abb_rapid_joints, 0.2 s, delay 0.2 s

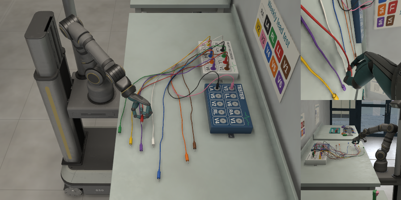R joints 19 -24 -35 130 -1 20 -66, 284 -323 900, -1 -59 -81, 100 -5 3, 2, tips 15 28 90, 16 49 92, 6 37 53. Torso joints 358. Base. Camera 332 -1189 1917, -1 69 -72, 100 1 -1
MoveAbsJ [18.5,-24.5,-35.2,130.4,-0.6,20.4,-66.3], vmax, fine, tool0;
g_MoveTo 2.2;
Set_thumb [15.0,28.2,90.4];
Set_index [15.8,48.9,91.8];
Set_middle [5.6,37.1,53.4];
Set_torso [357.6];
Set_base [0.0,0.0,0.0];

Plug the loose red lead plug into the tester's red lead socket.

MoveAbsJ [11.0,-6.5,-33.9,109.9,19.6,32.8,-47.8], vmax, fine, tool0;
g_MoveTo 0.4;
Set_thumb [15.8,34.2,87.3];
Set_index [16.8,42.9,88.8];
Set_middle [5.7,38.0,53.1];
